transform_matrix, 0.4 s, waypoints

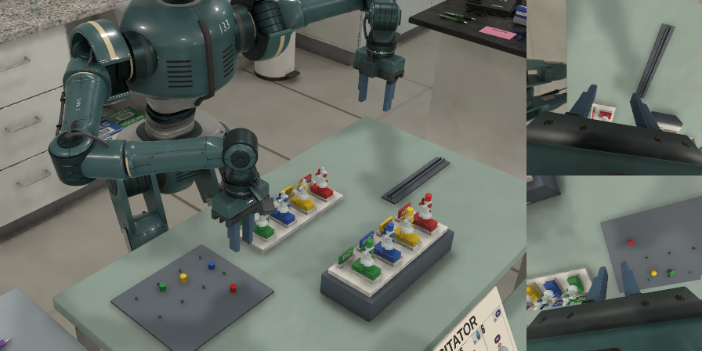R 501 -153 95, 0 1 -100, 20 -98 -1, 25. L 339 344 187, 1 -1 -100, 98 19 0, 60. Base. Camera 1382 -754 946, -67 50 -55, 59 81 1
right matrix: 0.981 0.196 -0.005 0.501 0.196 -0.981 0.006 -0.153 -0.003 -0.007 -1.000 0.095; gripper: 0.025
left matrix: -0.190 0.982 0.005 0.339 0.982 0.190 -0.009 0.344 -0.010 0.003 -1.000 0.187; gripper: 0.060
base: 0.000 0.000 0.000

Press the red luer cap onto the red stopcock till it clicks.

right matrix: 0.981 0.196 0.007 0.529 0.196 -0.981 0.001 -0.192 0.007 0.001 -1.000 0.051
left matrix: -0.191 0.982 -0.004 0.339 0.982 0.191 -0.008 0.343 -0.007 -0.005 -1.000 0.187
base: -0.001 0.000 0.000
